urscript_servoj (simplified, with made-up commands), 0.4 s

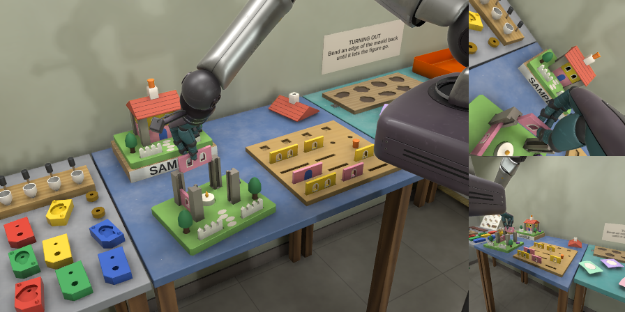R joints -3 71 45 90 70 -61 -76, 571 236 131, -2 -19 -98, 100 -8 0, 4, tips 16 36 125, 24 55 126, 7 55 126, -10 42 59, -22 41 53. Torso joints 860. Base. Camera -181 748 671, 64 -56 -52, -67 -74 -4
servoj([-0.0521, 1.2439, 0.7869, 1.5697, 1.2272, -1.0572, -1.3318])
rq_move(245)
set_thumb([0.016, 0.036, 0.125])
set_index([0.024, 0.055, 0.126])
set_middle([0.007, 0.055, 0.126])
set_ring([-0.010, 0.042, 0.059])
set_little([-0.022, 0.041, 0.053])
set_torso([0.860])
set_base([0.000, 0.000, 0.0000])

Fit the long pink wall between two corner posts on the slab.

servoj([-0.0739, 1.3041, 0.7535, 1.5348, 1.1832, -1.0398, -1.2961])
rq_move(255)
set_thumb([0.016, 0.044, 0.123])
set_index([0.023, 0.052, 0.124])
set_middle([0.006, 0.051, 0.124])
set_ring([-0.010, 0.042, 0.058])
set_little([-0.021, 0.041, 0.053])
